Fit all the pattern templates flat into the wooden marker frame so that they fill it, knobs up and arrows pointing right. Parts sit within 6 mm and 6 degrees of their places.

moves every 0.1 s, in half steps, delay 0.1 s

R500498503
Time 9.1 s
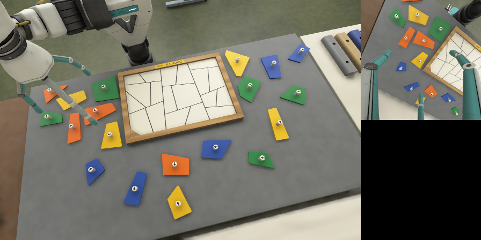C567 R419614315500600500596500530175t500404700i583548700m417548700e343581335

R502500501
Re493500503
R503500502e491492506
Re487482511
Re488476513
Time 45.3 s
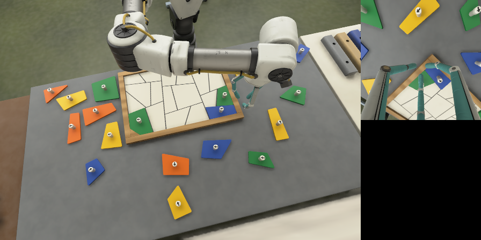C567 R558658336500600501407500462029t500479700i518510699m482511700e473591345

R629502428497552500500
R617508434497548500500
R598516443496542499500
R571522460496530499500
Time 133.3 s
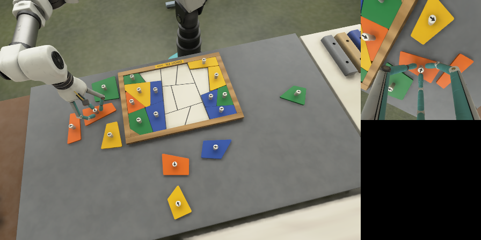C567 R406668333500600500405500470023t500482699i516509699m485509700e379601419

Rt500505500i496498500m505497500
R500498503t500505500i496498500m504498500
R503492502t500501500i499500500m501499500
R502486501t500505498i494496498m507496497
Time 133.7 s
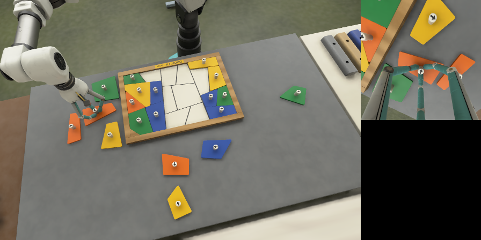C567 R406669333500600499405500470013t500487700i512507700m489506700e379601420

R500474503
R500462503t500504499i495497498m506497498
R502454504
R502454504e503502490
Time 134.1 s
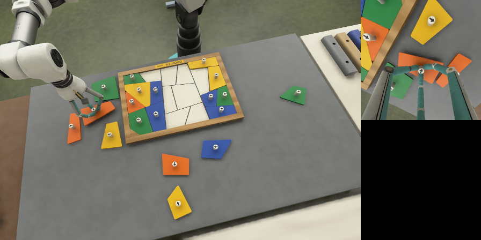C567 R406664333500600499405500470011t500488699i511506699m491505699e379600419

R502464504i494497498
R500476503t500504499m506496498
Rt500505498i493497497
Ri492496497m507496497
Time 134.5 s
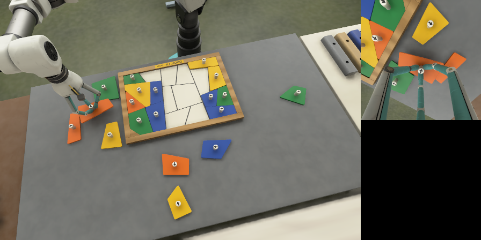C567 R406660333500600499405500470010t500489699i511506699m491505699e379600419

hold
Ri493496498
hold
R503496502
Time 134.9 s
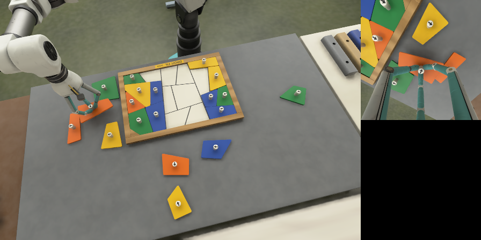C567 R406660333500600499405500470010t500489699i511506699m491505699e379600419

R511488505500504500500
R526482512500512500500
R557476524500528500500
R591474534500544500500e505502484
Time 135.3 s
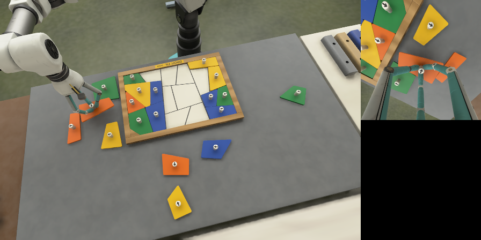C567 R410658335500600499403500476010t500489699i511506699m491505699e379600418

R623480545500558500500e505502479
R640488552500566500500e510506465
R648494555501570498500
R649496556501574498500
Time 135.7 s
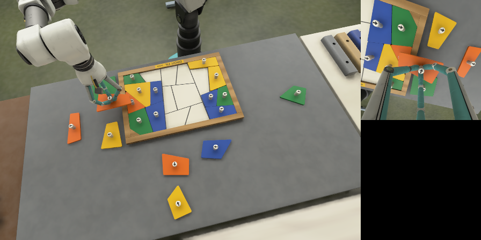C567 R432656342499600499401499512010t500489699i511506699m491505699e381600414

R651496555501574498500
R651498555501574498500
R651498558501574498500e541514409
R649498556501574498500
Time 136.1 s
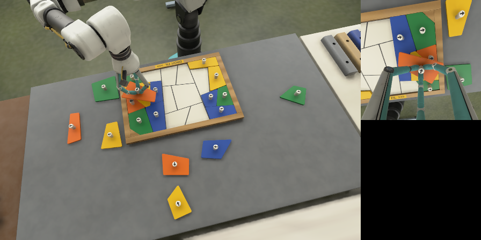C567 R458656351499600500415499552010t500489699i511506699m491505699e386601400

R649496556501576498500
R651496555501576498500
R649496556501576498500
R651496555501574498500
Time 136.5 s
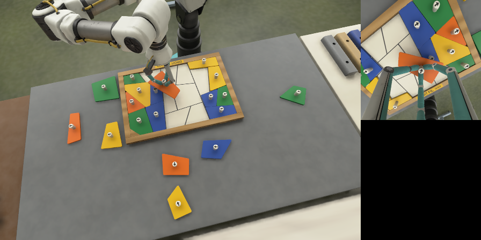C567 R483656360499600500445500584010t500489699i511506699m491505699e400605379

R648498555500572500500e629520384
R640498552500570500500
R616506545500558500500
R587514536501546498500
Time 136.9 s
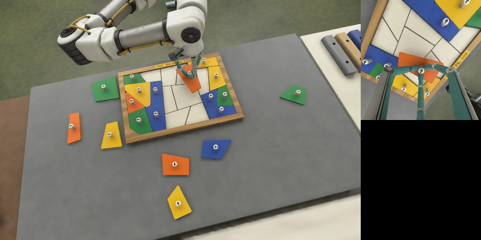C567 R507656368499600500482500598010t500489699i511506699m491505699e424608360

R552524523500528497500
R523530512
R506528505
R500520503
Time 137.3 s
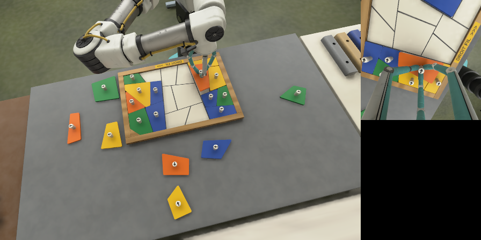C567 R514661371500600500494500600010t500489699i511506699m491505699e430610356

hold
hold
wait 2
Ri492495497m506496498
R502498504
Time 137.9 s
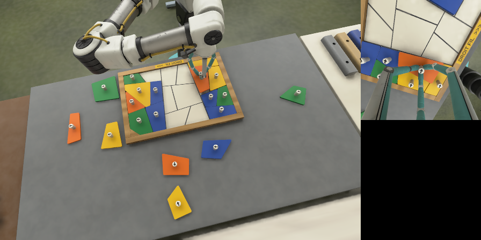C567 R514662371500600500494500600010t500489699i511506699m491505699e429611357

R503502502503502502500
R504508501504504505500
R506512499504504505500
R504514501
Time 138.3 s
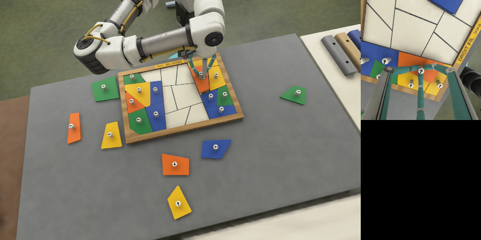C567 R514663371499600502496498600010t500489699i511506699m491505699e431611356

R500512503
R500510503
R502506504
R508502506
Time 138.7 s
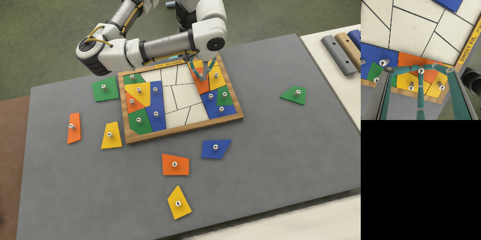C567 R514666370498600502496498600010t500489699i510506699m491505699e431612356

R508500506
R506498505t500503499i494496497m505497498
R503500502t500501500i498499500m502499500
Rt500499500i500501500m499500500
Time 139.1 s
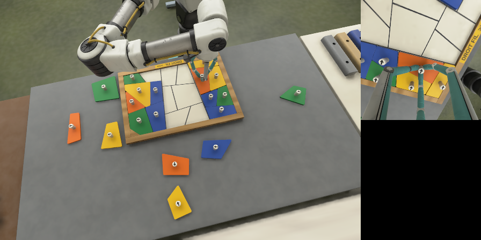C567 R515666371498600502496498600010t500488699i511506699m491505699e432612355

Rt500499500i501501500m499501500
Rt500498500i501501500m498501500
Rt500497500i502501500m498501500
Rt500494500i505503500m493504500
Rt500494500i505503500
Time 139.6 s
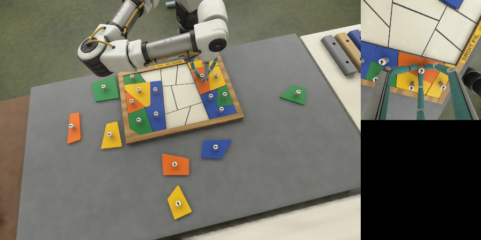C567 R515667371498600502496498600018t500484699i514509699m487507699e432613355

Ri504502500m495503500
hold
R500492503m499501500
R502476504
R503460502t500499501
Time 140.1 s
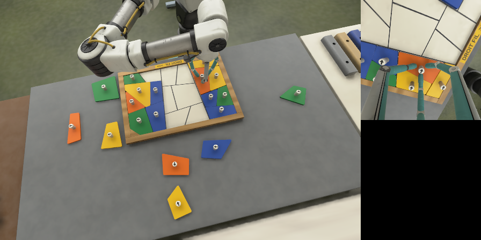C567 R515666371498600502496498600028t500480699i518511700m482510699e432612355

R512448501
R526450499
R557466492e556484477
R589482486e581476470
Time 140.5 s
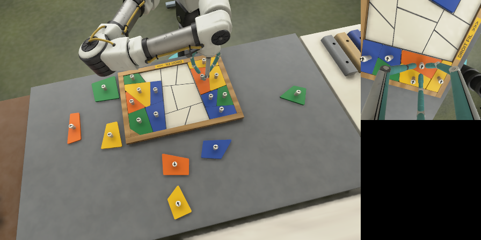C567 R518659370498600502496498600029t500479700i518511700m482510699e438610353

R620494478e608478467
R639498475498500499500e620468471
R646498475e625470477
R648498474e629474485
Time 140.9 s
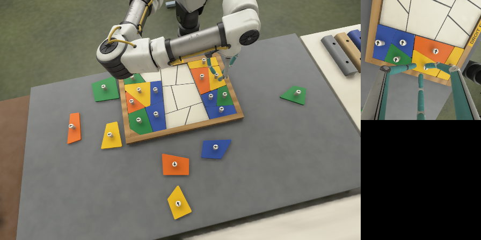C567 R538658366498600503496497600029t500479700i518511700m482510699e458605347

R648498474497498498500
R649498472
R649498472
R648498474498500496500
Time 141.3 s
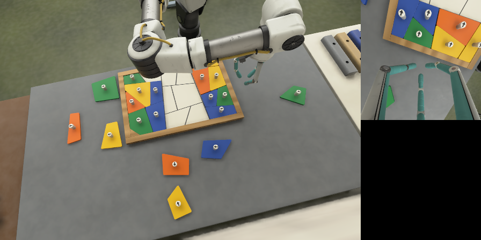C567 R563658361498600502495498600029t500479700i518511700m482510699e482602347

R648498474
R648498474
R646500472497500498500
R639504475
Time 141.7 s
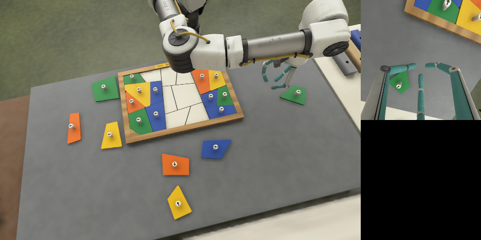C567 R588658356498600502495498600029t500479700i518511700m482510699e505601352

R620512478495500496500
R593520484
R557520489
R529516494
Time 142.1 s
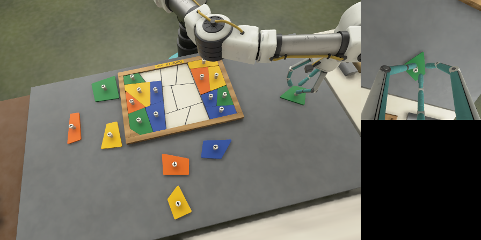C567 R608660352499600501495499600029t500479700i518511700m482510699e522600360

hold
R502502501
hold
hold
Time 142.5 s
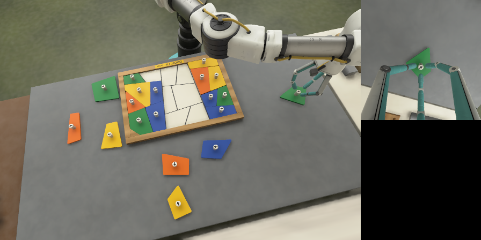C567 R611662351499600500495500600029t500479700i518511700m482510699e523601360

hold
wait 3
R498498503
hold
hold
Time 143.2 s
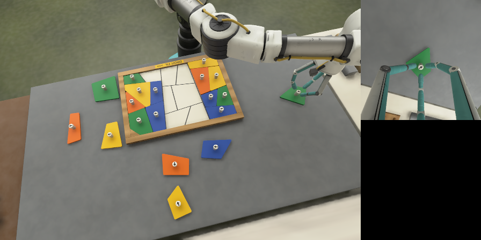C567 R610662351500600500495500600029t500479700i518511700m482510699e522601360

hold
R500514503
R500528503
R500538503
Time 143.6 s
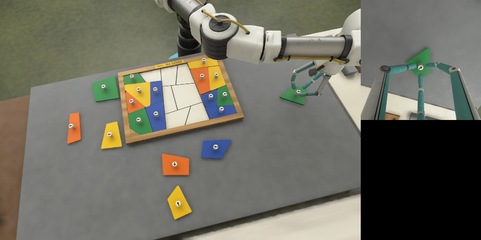C567 R610664351500600500495500600029t500479700i518511700m482510699e522602360

R500532500t500504500i498498500m502499500
R499522502t500506500i496497500m504498500
Rt500506500i496497500
Rt500506500i495498500m504498500
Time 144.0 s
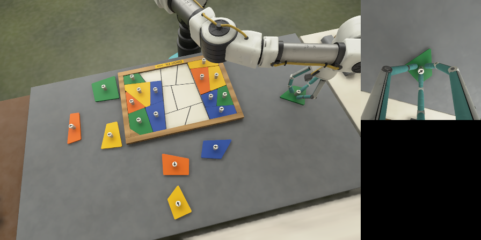C567 R610669351500600500495500600020t500484700i515508700m485509699e522604360

Rt500505500i495498500m504498500
R500494503i496498500m504498500
R500488503t500504499i497498499m503498499
R500474503t500507497i492495497m508495497
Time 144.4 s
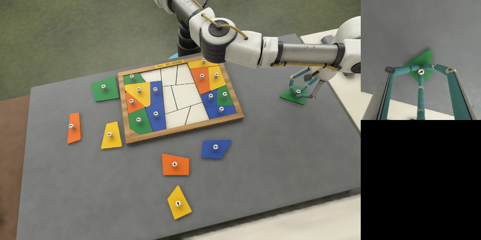C567 R610669351500600500495500600012t500489700i511506700m488507700e522604360

R501462506i494496497m506496497
R499454504t500506498i494496498m506496498
R499456504i493496497m508495497
R499466502i492496497
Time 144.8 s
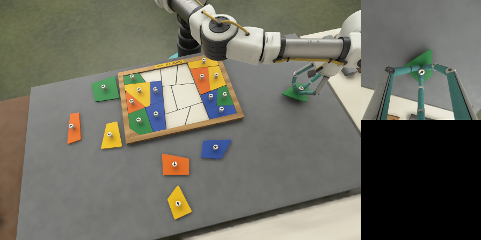C567 R610662351500600500495500600010t500490699i510506699m489507699e522601360

R500478503
R500488503t500506498
Rm508496497
hold
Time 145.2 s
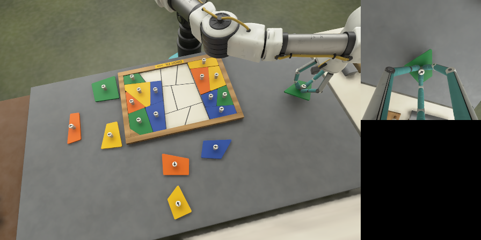C567 R610660351500600500495500600010t500490699i510506699m489507699e523600360

hold
R490490500500498500500
R477484498500494500500
R444476492498490499500
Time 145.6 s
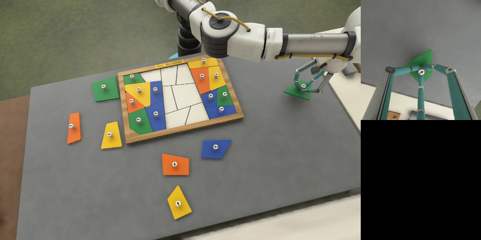C567 R609659351500600500494500600010t500490699i510506699m489507699e521599360

R415476485500484500500
R385482478500480500500
R368490474500476500500
R360498472500474500500
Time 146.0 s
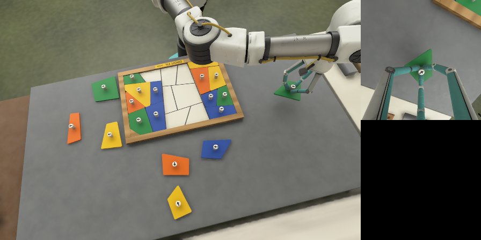C567 R592656347501600499484501599010t500491699i510506699m489507699e504599352

R357498473502474501500
R357498473502474501500
R358498474502474501500
R358498474502474501500
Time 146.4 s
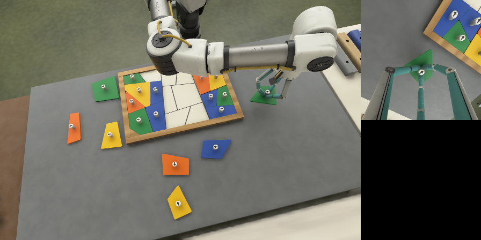C567 R568656342501600500468501595010t500491699i510506699m489507699e480601347

R358498474500474503500
R360498472500474503500
R360498472500474503500
R358498474500474500500e368504525
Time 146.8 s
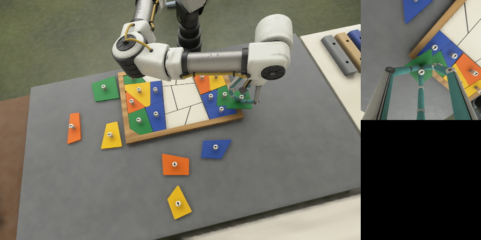C567 R543656337501600500454500589010t500491699i510506699m489507699e457603348

R358498474500474500500e369502534
R361498473500474500500
R367498475500474503500
R391506480500480503500
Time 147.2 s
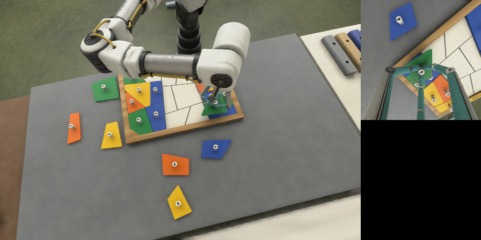C567 R519656332501600500441501581010t500491699i510506699m489507699e435604354

R417514485500484503500
R451524492
R478530496
R494528501
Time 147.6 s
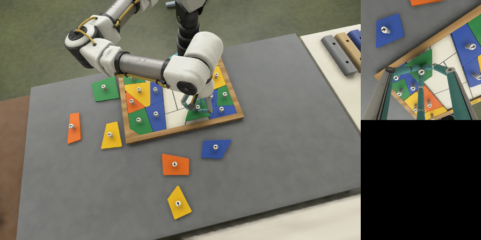C567 R508660330500600500435500576010t500491699i510506699m489507699e426605358

R500520503
hold
hold
hold
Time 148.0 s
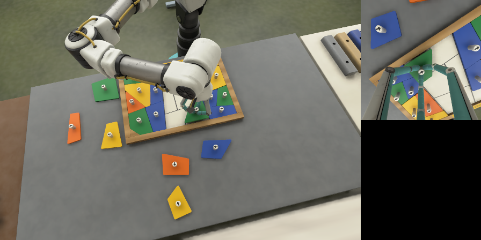C567 R508663330500600500435500576010t500491699i510506699m489507699e425606359

R502500504t500505499i492496497m509496497
R504504505502500501500
R504510505
R502512504
R500512503t500504499i493497498m508496498
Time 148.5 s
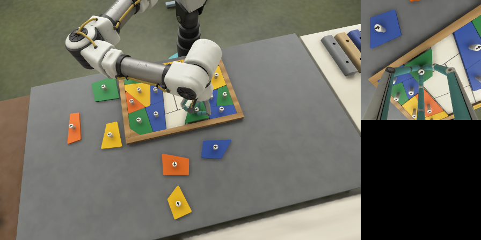C567 R508664330499600501435499576010t500490699i510506699m489507699e426607358

R500508503m507497498
R506504499t500503499i494497498
R510502497i495498498m505497498
R510500497t500502499i496499498m504498498
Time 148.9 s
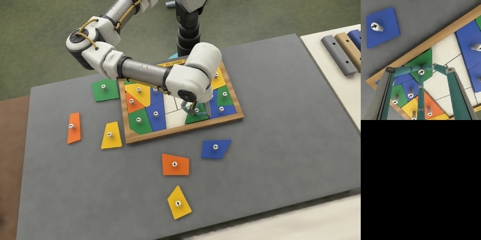C567 R509666330499600501435499576010t500490700i510506699m489507699e426607358

R507498497t500501500i497499499m503498499
R503498500i499499500m501499500
R502500501t500499500i500499500m500500501
Rt500498500i501500500m499500500
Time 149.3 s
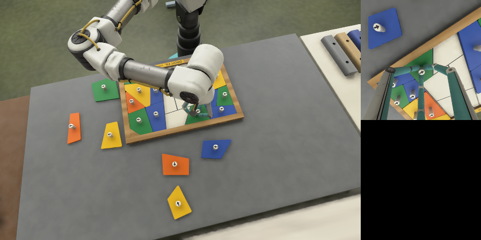C567 R510667329499600501435499576012t500490700i511507700m488508700e427607358

Rt500497500i501500500m499501500
Rt500497500i502501500m498501499
Rt500493500i505503500m495503500
Rt500489500i507504500m492504500
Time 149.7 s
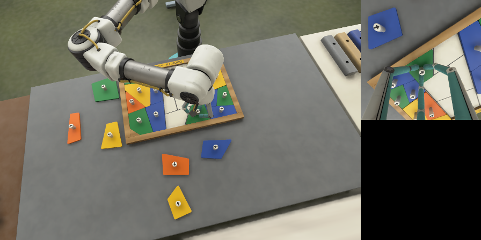C567 R510667329500600501435499576018t500486699i513508699m486509699e427607358

Rt500489500m495502500
Rt500492500i503501500m499500500
R500494503
R500478503t500501499i498498499m502498499
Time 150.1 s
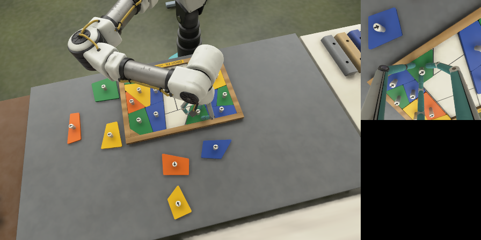C567 R510667329499600501435499576033t500475699i519511699m482511700e427607358

R502460501t500508498i492495497m507496497
R504446498m507496498
R508446489t500499501i502501501m498501501
R517462466t500498502
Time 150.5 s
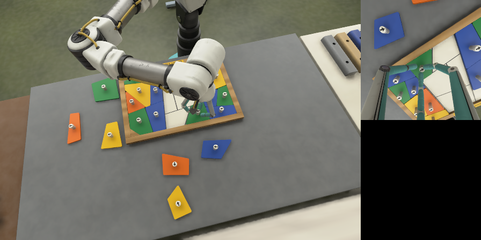C567 R510660328500600501435499576019t500481698i512507697m487508698e429605357

R528478441e541488481
R538492417
R544496401497500500500
R547498394
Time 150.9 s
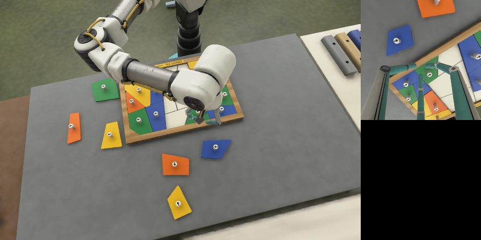C567 R516657315499600502435498576028t500479700i518510699m482510699e438604353

R546502395
R541510409497502498500
R534518426
R521520454
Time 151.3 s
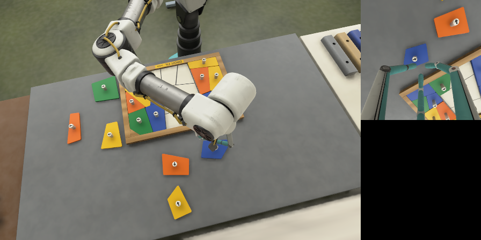C567 R523659299500600501436499577028t500479700i518510699m482510699e451603349

R512516477496500499500
R505508494
hold
R500498503
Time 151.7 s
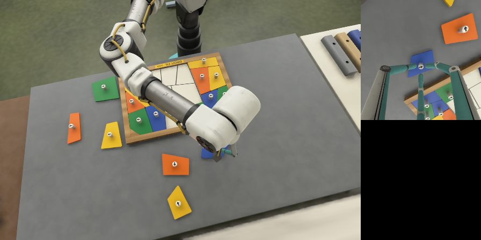C567 R524661295500600500436500577028t500479700i518510699m482510699e453604348

R500498503
hold
R500500503
R499514502
R499530502502500501500
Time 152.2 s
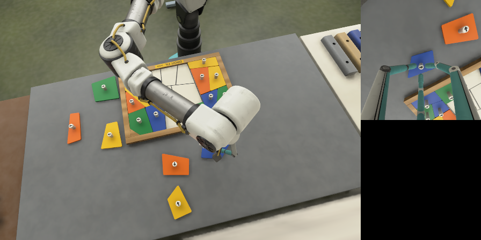C567 R524662295501600499436501577028t500479700i518510699m482510699e453604348

R499538502
R500534503t500503500i498499500m502499500
R500522503t500506500i496498500m507496500
R500510503m504498500
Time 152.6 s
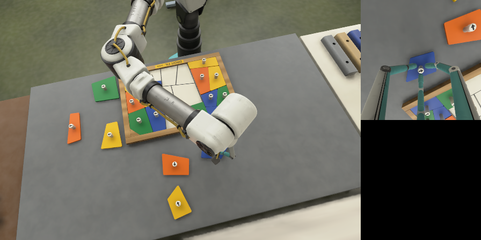C567 R524669295500600500436500577024t500482700i516509699m484509699e453607348

Rt500506500i496498500m504498500
Rt500505500i496498500m504498500
R500494503i496498500
R499486504t500503499i497498499m504498499
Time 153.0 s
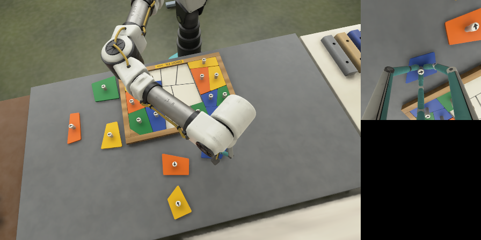C567 R524669295500600500436500577012t500488700i511507699m489507700e453607348

R499472504t500505498i496497498m505497498
R500460503t500504498
R500454503t500505499i495497499m505496498
R502454504
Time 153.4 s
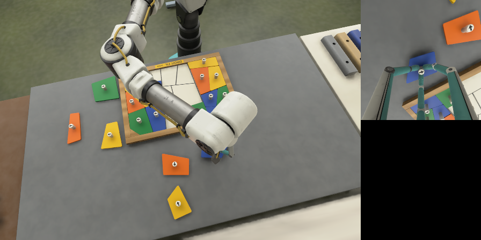C567 R524664295500600500436500577011t500489699i511506699m490507699e453605348

R502466504
R502476504i495497498
R500488503
hold
